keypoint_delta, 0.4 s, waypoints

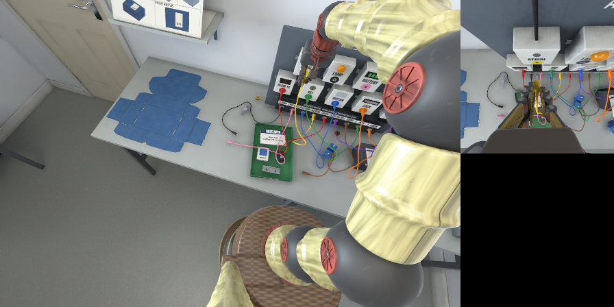R 287 566 588, 9 95 30, 96 0 -28, 11. Base. Camera 907, 0 90 43, 100 0 0

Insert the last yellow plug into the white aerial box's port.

R507528521510500498490500504 B500500500
